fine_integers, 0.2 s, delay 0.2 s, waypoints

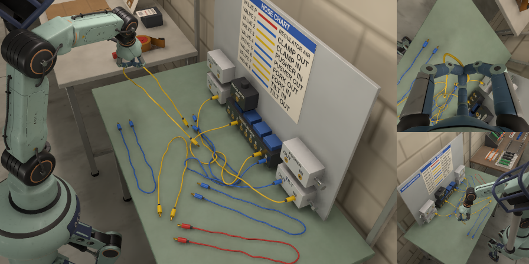R 249 433 281, -4 41 -91, 85 50 19, 1, tips 0 -7 134, 8 5 134, -8 4 133. Base. Camera 485 -798 1105, 1 72 -70, 100 -2 0
24859,43310,28116,-13751,-25078,-5110,140,0,-748,13361,839,525,13414,-787,378,13328,0,0,0

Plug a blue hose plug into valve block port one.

24468,44280,28317,-13751,-25077,-5115,0,0,-331,13046,249,85,12959,-287,195,12989,-31,-44,0
